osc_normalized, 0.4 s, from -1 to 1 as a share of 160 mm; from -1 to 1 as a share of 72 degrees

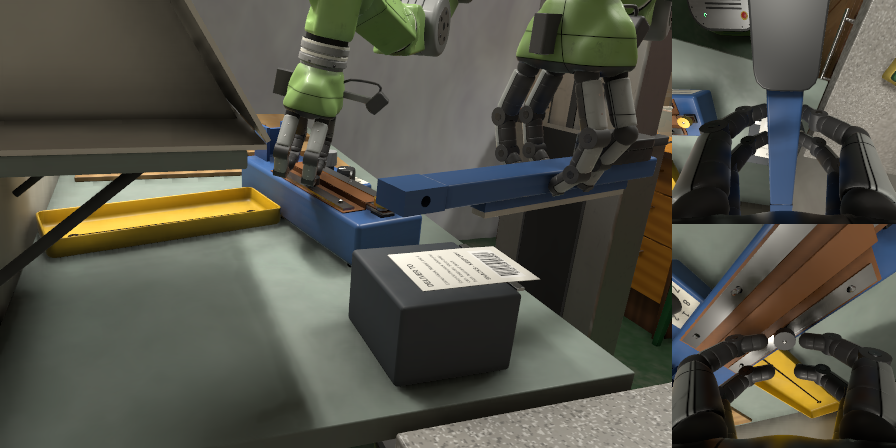R 568 71 75, 13 -11 -99, 63 78 0, 30, tips 19 -23 130, 18 23 131, -18 18 129, -18 -18 129. L 483 396 160, 0 0 -100, 1 100 0, 29, tips 18 22 146, 18 -23 146, -18 -23 146, -18 22 146. Base. Camera 926 732 292, -50 -79 -35, -85 52 5

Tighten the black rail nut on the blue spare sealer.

[0.018, 0.095, 0.001, 0.003, -0.002, 0.706, 0.55, 0.000, 0.008, 0.006, 0.000, -0.009, 0.000, 0.000, 0.000, 0.000, 0.000, -0.007, 0.003, 0.000, 0.000, 0.000, 0.000, 0.000, 0.000, 0.77, 0.000, 0.000, 0.000, 0.000, 0.000, 0.000, 0.000, 0.000, 0.000, 0.000, 0.000, 0.000, 0.000, 0.000, 0.000]
